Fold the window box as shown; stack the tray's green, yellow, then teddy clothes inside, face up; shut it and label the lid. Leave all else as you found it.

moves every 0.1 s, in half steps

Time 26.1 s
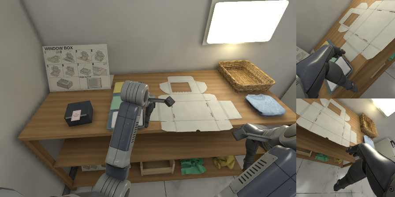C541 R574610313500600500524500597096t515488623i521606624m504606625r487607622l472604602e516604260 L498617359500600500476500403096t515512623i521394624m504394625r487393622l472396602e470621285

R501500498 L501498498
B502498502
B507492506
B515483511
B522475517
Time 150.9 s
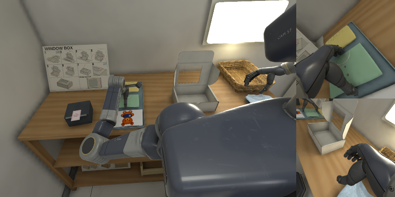C541 R633614402469594485438492578060t515509625i521584625m505584626r487585622l472587609e681623339 L463648420500600502505502400096t515519620i521388621m504388622r487387618l472390598e451618319

L500514500
L501510498
hold
hold
hold
Lt500491504i500508504m500509503r500508504l500507505
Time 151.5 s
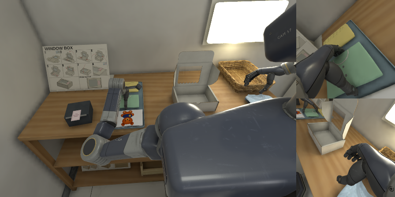C541 R633614402469594485438492578060t515509625i521584625m505584626r487585622l472587609e681623339 L463650420500600502505502400096t515518620i521387620m504388622r487387618l472390598e452620318

Lt500488504i500512505m500512503r500512504l500509506
Lt500498500i500501500m500499500r500505503l500505503
Lt500491502i500501500m500498499r500499500
Lt499485504i500502500m500499499r500500501
Lt499483504i500507502m500503500
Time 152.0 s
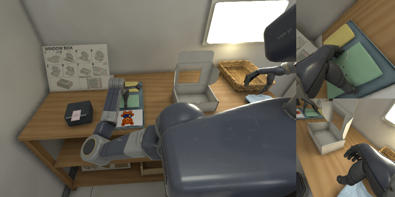C541 R633614402469594485438492578060t515509625i521584625m505584626r487585622l472587609e681623339 L463650420500600502505502400096t515514621i521390621m504390623r487390621l472400604e452620318

Lm500504501r501504501
Li500508503m500505501r501505501
Li500508503
Lr500503501
hold
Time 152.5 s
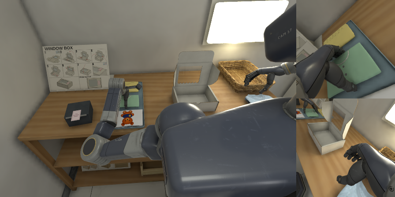C541 R633614402469594485438492578060t515509625i521584625m505584626r487585622l472587609e681623339 L463650420500600502505502400096t515510623i521392623m504393623r488393621l472400604e452619319

Lt500484505i500513505m500510503l500501501
hold
Lm500508502r500502501
Lt500482504i499510503m500505501
L501496498498500499500
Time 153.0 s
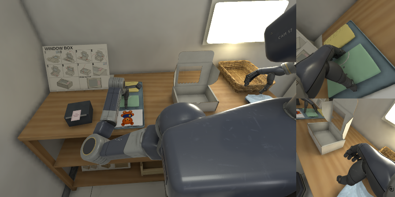C541 R633614402469594485438492578060t515509625i521584625m505584626r487585622l472587609e681623339 L463649420500600501505501400096t514509624i521396625m504397626r488395622l472401605e452619319

L500482500498500499500
L500458500498500499500
L499432498
L501418498t501486503i500509503m500504500l500501500
L501412498e485448517
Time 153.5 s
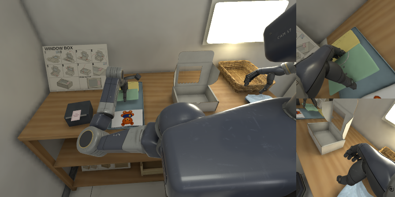C541 R633614402469594485438492578060t515509625i521584625m505584626r487585622l472587609e681623339 L463634421500600500505500400093t515505625i521397625m504398626r488395623l472402605e450612322

L522430489
L555460473
L583484462i500509502m500504500l500500501
L592492459e501502502
L596494458e502498509
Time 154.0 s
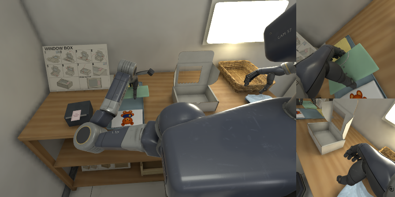C541 R633614402469594485438492578060t515509625i521584625m505584626r487585622l472587609e681623339 L481626413500600500505500400089t515504625i521399626m504400625r488395623l472402606e448608323

L596494458e502496515
L595496457
L595496457
L595494457t501488502m500504501l500501500
L596494458e515484552
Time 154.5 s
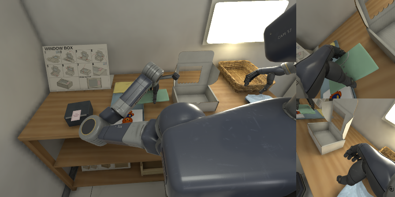C541 R633614402469594485438492578060t515509625i521584625m505584626r487585622l472587609e681623339 L507625402500600500505500400087t515502626i521400626m504401626r488395623l472403606e450607330

L573494466
L534496482
hold
L498500499
hold
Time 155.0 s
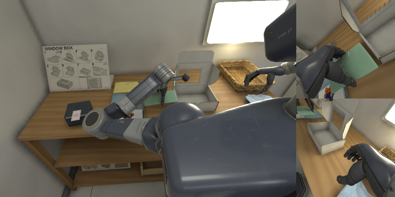C541 R633614402469594485438492578060t515509625i521584625m505584626r487585622l472587609e681623339 L514625398500600500505500400085t516501626i521400626m504401626r488395623l472403606e452605336

L522500502
L563500505t499491501
L592502506
L602502505e560478591
L600502506e568476585
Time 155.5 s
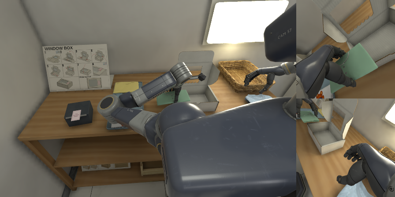C541 R633614402469594485438492578060t515509625i521584625m505584626r487585622l472587609e681623339 L534625400500600500505500400084t515500626i521401626m504402626r488395623l472403606e462602352

L597502510e576480579
L594504519e581486570
L593506532e579488561
L585510544
L574518555
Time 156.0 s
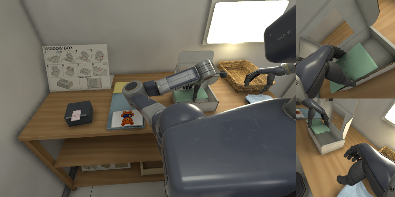C541 R634614402469594485438492578060t515509625i521584625m505584626r487585622l472587609e681623339 L559628409500600499505499400084t515500626i521401626m504402626r488395623l472403606e483598371

L554532554
L532550542
L514564526e511530497
L503574513e498532491
L497570503e494530490
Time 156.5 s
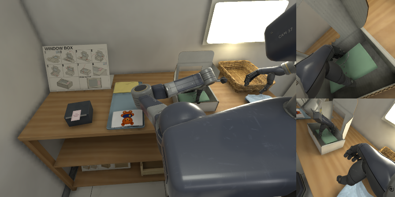C541 R633614402469594485438492578060t515509625i521584625m505584626r487585622l472587609e681623339 L566644418500600499505499400084t515500626i521401626m504402626r488395623l472403606e491603373

L498556499
L498532499
L499512498
Lt501491500l500500501
hold
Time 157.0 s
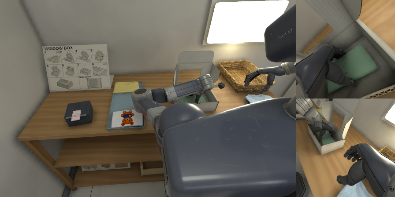C541 R634614402469594485438492578060t515509625i521584625m505584626r487585622l472587609e681623339 L566650418500600500505500400083t515500626i521401626m504402626r488395623l472403606e491607372

hold
Lt500496501i500503501m500502501
Lt500500501i500501500m500500501
Lt500502501i500499500m500498500r500498499l500498499
Lt500502500i500497499m500497500r500497498l500497498
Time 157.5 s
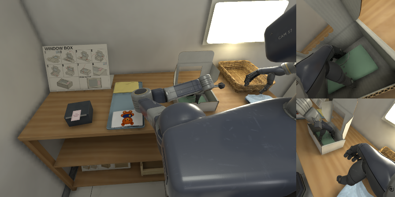C541 R634614402469594485438492578060t515509625i521584625m505584626r487585622l472587609e681623339 L566650418500600500505500400088t515503626i521399626m504401626r488394622l472402606e491607372

Lt500502500i500496499m500496500r500495498l500496498
Lt500507498i500493497m500490498r500491495l500492496
Lt500516493i500486493m500484495r500492495l500488493
Lt500514494i500489494m500486494l500492494
Li500489494m500495497r500499500
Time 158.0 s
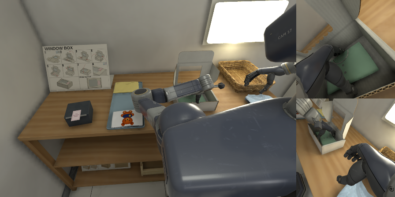C541 R634614402469594485438492578060t515509625i521584625m505584626r487585622l472587609e681623339 L566650418500600500505500400096t515518620i521388622m504387622r488385616l472392599e491607372

Li500493495r500501501l499497498
Li500493495
Li500493494
L499500498i500494495l500499499
L497500495i500503500
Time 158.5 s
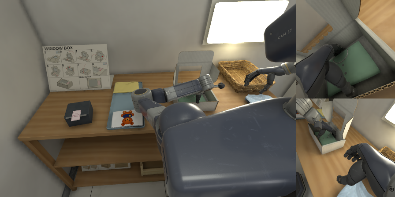C541 R634614402469594485438492578060t515509625i521584625m505584626r487585622l472587609e681623339 L566650418500600500505500400096t515519619i521380616m504386621r488386617l472389597e491607372

L498500493i500506503
L498498493m500501500
L500484494i500503502
L499458496i500502501
L497430495
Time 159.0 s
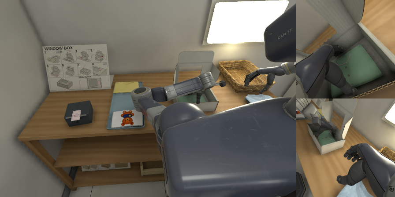C541 R634614402469594485438492578060t515509625i521584625m505584626r487585622l472587609e681623339 L566644417500600500505500400096t515519619i521387620m504387621r488386617l472389597e491606372

L496408491e501450513
L489410470
L474428437
L451452422
L424474428e430496467
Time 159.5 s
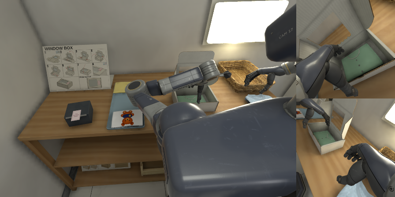C541 R634614402469594485438492578060t515509625i521584625m505584626r487585622l472587609e681623339 L558626404501600500505500400096t515519619i521388620m504387621r488386617l472389597e486597372

L408490444e406480450
L398496458e400484433
L394498471e406504420
L392498485e409518407
L390498493e423522400
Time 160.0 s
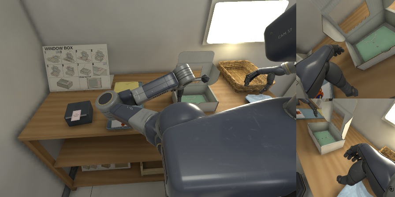C541 R633614402469594485438492578060t515509625i521584625m505584626r487585622l472587609e681623339 L530624396501600500505500400096t515519619i521388620m504387621r488386617l472389597e461597353

L389500495e433526395
L398502516e454524411
L414502549e479528447
L424506575
L428508582
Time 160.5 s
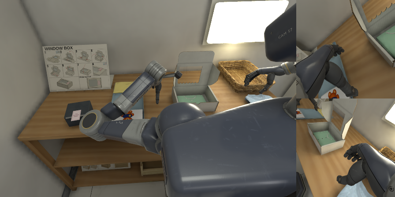C541 R633614402469594485438492578060t515509625i521584625m505584626r487585622l472587609e681623339 L506626407501600499505499400096t515519619i521388620m504387621r488386617l472389597e451604334

L427506580
L427504580
L428504580e505492518
L428506580e506486522
L428506580
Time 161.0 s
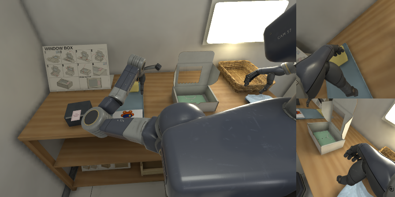C541 R633614402469594485438492578060t515509625i521584625m505584626r487585622l472587609e681623339 L485628429501600499505499400096t515519619i521388620m504387621r488386617l472389597e452603337

L428504580
L428504580
L428504580
L430504581
L433502579
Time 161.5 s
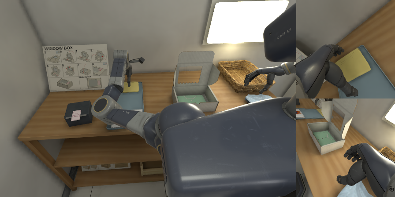C541 R633614402469594485438492578060t515509625i521584625m505584626r487585622l472587609e681623339 L465630451501600499505499400096t515519619i521388620m504387621r488386617l472389597e458599349

L448502562
L475500532
hold
hold
hold
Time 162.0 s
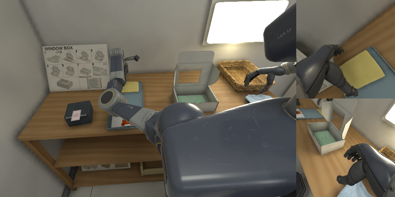C541 R633614402469594485438492578060t515509625i521584625m505584626r487585622l472587609e681623339 L460630457500600500505500400096t515519619i521388620m504387621r488386617l472389597e463596356

L502498499
hold
hold
L502496499
hold
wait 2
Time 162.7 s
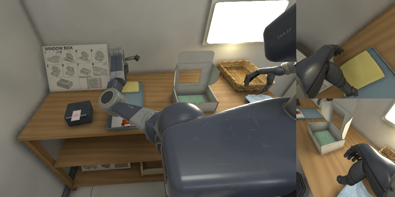C541 R633614402469594485438492578060t515509625i521584625m505584626r487585622l472587609e681623339 L460630458500600500505500400096t515519619i521388620m504387621r488386617l472389597e463596356

L500530515506500502500t500503499i500497499m500497499r500498499l500498499e507512504
L500560531512498501500e514528508
L501570534513498499500i500498499e520534512
L501560527510498501500
L500546515
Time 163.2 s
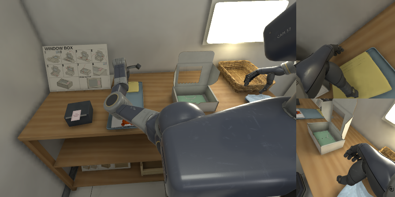C541 R633614402469594485438492578060t515509625i521584625m505584626r487585622l472587609e681623338 L460644465500600508506508401096t515522618i521385619m504384620r488384616l472387596e467602357

L499532502
L502516486502500501500
L503506472
L501506465
L500504469t501500500
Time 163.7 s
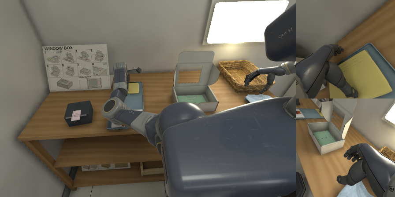C541 R633614402469594485438492578060t515509625i521584625m505584626r487585622l472587609e681623338 L461647461499600509506509401096t514522618i521385619m504384620r488384616l472387596e464606354

L499498479
L499490487t502500499
L500488484496500499500
L501490473492500498500
L503494466490500499500t499500500e487492488
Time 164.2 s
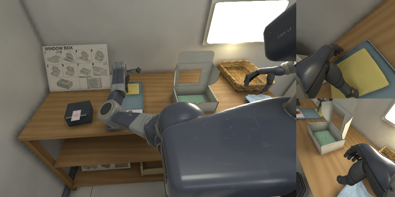C541 R633614402469594485438492578060t515509625i521584625m505584626r487585622l472587609e681623338 L461645455500600504506504400096t516522617i521385619m504384620r488384616l472387596e462607350

L501498465490500499500t500500501e487492488
L500500477492500500500t499500501
hold
Lt499500500
L501498498
L501500496
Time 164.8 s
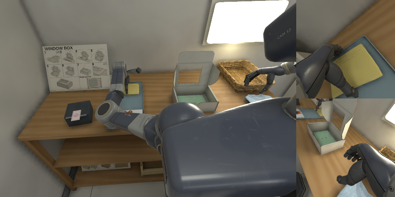C541 R633614402469594485438492578060t515509625i521584625m505584626r487585622l472587609e681623339 L461646452500600500506500400096t515522618i521385619m504384620r488384616l472387596e460605348

L501510496
L503522497
L502524499
L501516498
L499508498
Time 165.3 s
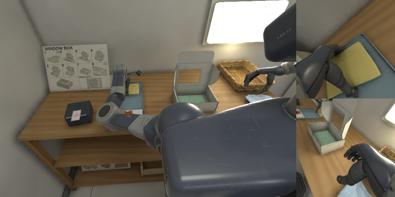C541 R633614402469594485438492578060t515509625i521584625m505584626r487585622l472587609e681623339 L462650451500600500506500400096t515522618i521385619m504384620r488384616l472387596e460608348

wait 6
L499498498
hold
hold
hold
Li500510504
Li501513505
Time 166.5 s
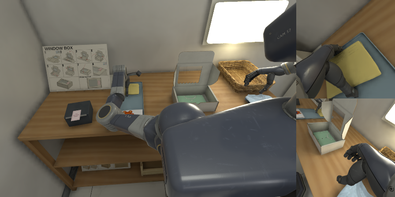C541 R633614402469594485438492578060t515509625i521584625m505584626r487585622l472587609e681623339 L461651451500600500506500400096t515522618i521387620m504384620r488384616l472387596e460608348

Li502513504
Li504513504
Li504513503
Li503513503
Li500513502
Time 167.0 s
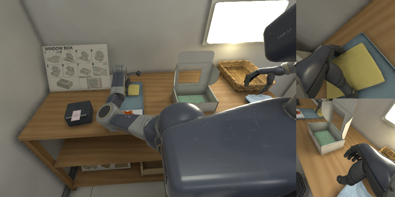C541 R633614402469594485438492578060t515509625i521584625m505584626r487585622l472587609e681623339 L461650451500600500506500400096t514524617i526398624m504384620r488384616l472387596e460608348

Lt501497501i499511502
hold
Lt502497501
hold
hold
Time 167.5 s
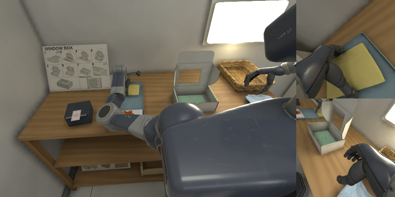C541 R633614402469594485438492578060t515509625i521584625m505584626r487585622l472587609e681623339 L461650451500600500506500400096t515523617i527398624m504384620r488384616l472387596e460608348

L499494496516500486500
L498488493531502469500
L494490492530504458500
L493492496523506452500
L492496498519508451500
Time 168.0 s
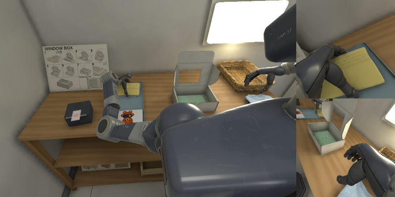C541 R633614402469594485438492578060t515509625i521584625m505584626r487585622l472587609e681623339 L461648451532592520507519402096t516523617i526402625m504384620r488384616l472387596e460618341

L494498498518510455500t500498501
L499500498512506470500t500497501i500507501
Li500508501
Lt499497501i500508501
Li500509501
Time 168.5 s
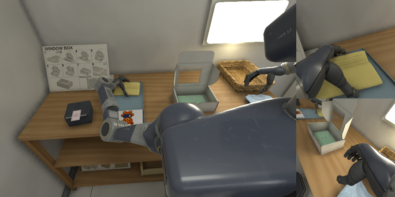C541 R633614402469594485438492578060t515509625i521584625m505584626r487585622l472587609e681623339 L461647451549584525507525403096t516522618i527405625m504384620r488384616l472387596e462621341

Lt500499500i494504500m500506504r500506504
Li494506500m500513503r499513504
Li494507500m499513502r499513504
Li494511501m499513502r499513503
Li494513501m500512502r500513502
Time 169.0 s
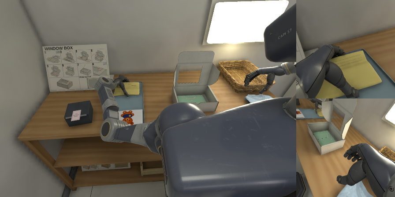C541 R633614402469594485438492578060t515509625i521584625m505584626r487585622l472587609e681623339 L462647451549584525507525403096t517522617i520404625m503400624r487401622l472387596e462621341

Lm500511501r500513502
Li498513501m500513500r501513501
Li500513501m501513500r501513500
Li502512500m501513499r501513500
hold
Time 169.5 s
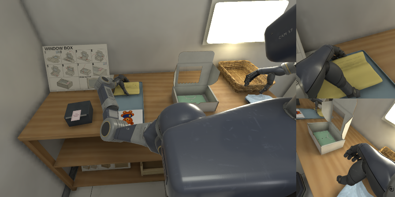C541 R633614402469594485438492578060t515509625i521584625m505584626r487585622l472587609e681623339 L461645452549583526507526404096t520522617i520411625m503410625r487415623l472387596e462621341

hold
hold
hold
L503510497482500514500e489470509
L504504499468500527500
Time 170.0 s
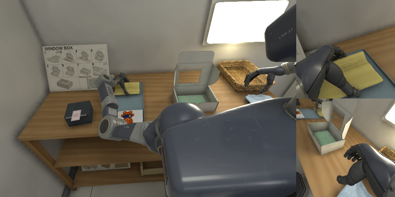C541 R633614402469594485438492578060t515509625i521584625m505584626r487585622l472587609e681623339 L462645451543588519506519402095t520522617i521413625m504412624r487418623l472387596e461618342

L504498499462498533500
L505496497461498535500
L502494499463498536500
L502494499466498532500
L501494498480498521500i500491500m500504500r501497498
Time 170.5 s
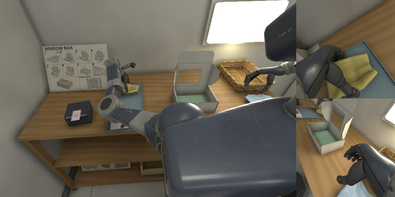C541 R633614402469594485438492578060t515509625i521584625m505584626r487585622l472587609e681623338 L462643451516598490506489401090t518521618i521417625m504416624r487421623l472387596e462602353

Lt499499500i500487499m500504500r501495498
Lt499500500i500487499m500504500r500498498
Li500496500r500501500
Li500502501
Lt498501500i500503501m500503501r500502501l497502501
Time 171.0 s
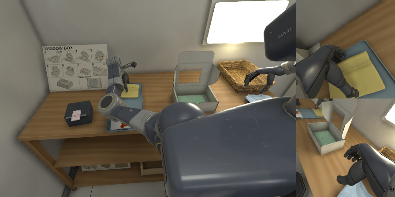C541 R633614402469594485438492578060t515509625i521584625m505584626r487585622l472587609e681623338 L461643451515598489507488401093t516521618i521406625m504421624r488419621l471387596e462600353

Lt496496502i500513501m500507501r500507500l499505504
Lt498487506i501512501m500507501l497506504
Lt499490504i502510501m500506500l496511507
Lt502486504i501508501l496511506
Lt503474505i500508501l497511505
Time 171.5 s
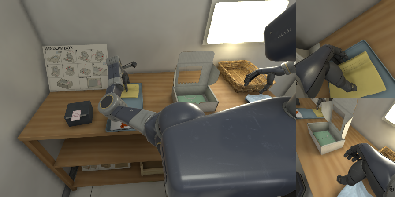C541 R633614402469594485438492578060t515509625i521584625m505584626r487585622l472587609e681623338 L461643451515598489507488401066t514506624i522421627m504429625r488425621l466401605e463600354

Lt502475504i499509500l500511504
Lt503472501i499510499l502511504
Lt503471497i499510499l503511503
Lt504471495i500509499l503511502
Lt504473492i500508499l503511502
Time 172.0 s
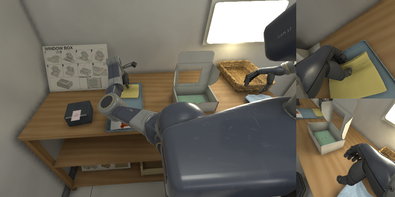C541 R633614402469594485438492578060t515509625i521584625m505584626r487585622l472587609e681623338 L461643451515598489507488401015t519462624i521435626m504429625r488425621l469418610e463600354

Lt504477492i500506499l503510501
Lt503475489i499509498l503507500
Lt502476488
L502484492505500505500t500475487m500501500l501503499
L504462485510500515500m501503500l501503499
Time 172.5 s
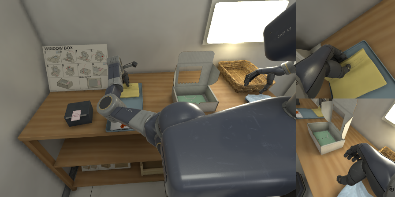C541 R633614402469594485438492578060t515509625i521584625m505584626r487585622l472587609e681623338 L462641450512599491507490401009t521452621i521429627m504428625r488425621l471427610e462600352

L506450477516502519500i500515497m501504500l501504499
L507444473516502519500i500516497m501506500l502505499e467488460
L504438470509500513500
L503428466
L509426461
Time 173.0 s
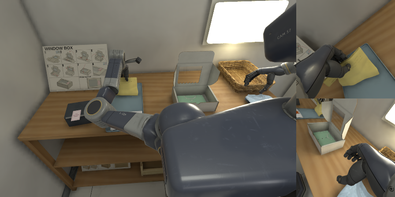C541 R633614402469594485438492578060t515509625i521584625m505584626r487585622l472587609e681623339 L462624443500600500507500400008t521452621i522429628m505429627r488425621l472431609e454597343

L518432455
L538446446500502500500e483478472
L559464435e481488464
L569474428498502499500
L571476428
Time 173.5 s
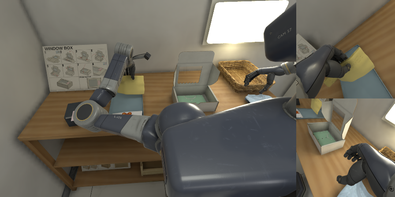C541 R633614402469594485438492578060t515509625i521584625m505584626r487585622l472587609e681623338 L476613426500600500506500400008t521452621i522429628m505429627r488425621l473432609e449593334

L573474431501502498500
L573476429e491488481
L573476429498502499500
L573474429
L573474429498502499500
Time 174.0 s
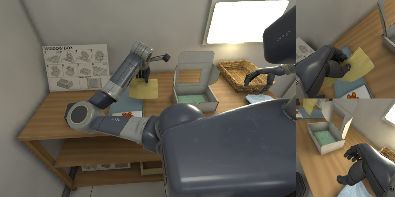C541 R633614402469594485438492578060t515509625i521584625m505584626r487585622l472587609e682623339 L496606407500600500505500400008t521452621i522429628m505429627r488425621l473432609e447589330

L571476430
L551482450499502498500
L522492479
hold
hold
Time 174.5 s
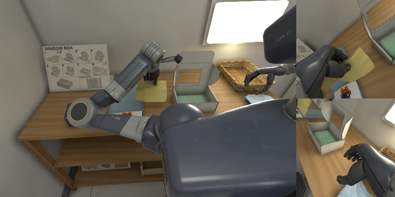C541 R633614402469594485438492578060t515509625i521584625m505584626r487585622l472587609e682623339 L504604399500600500504500400008t521452621i522429628m505429627r488425621l473432609e447587331

hold
L501498498
L512498493e502488507
L550500485e510478525
L585502476
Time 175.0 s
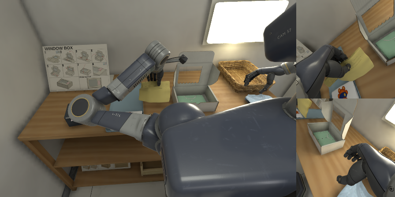C541 R633614402469594485438492578060t515509625i521584625m505584626r487585622l472587609e681623339 L511604397501600500504500400008t521452621i522429628m505429627r488425621l473432609e448584334

L602502470
L602502470
L600502469e554458575
L599502471e565452574
L599508479
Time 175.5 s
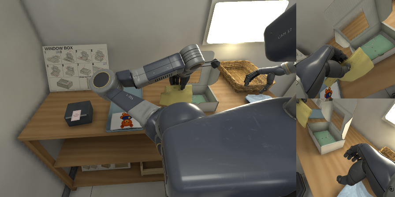C541 R633614402469594485438492578060t515509625i521584625m505584626r487585622l472587609e681623339 L539605390500600500504500400008t521452621i522429628m505429627r488425621l473432609e462574354

L601514486
L600518492
L596522497e590486558
L584528504e585492544
L566532516e564504532
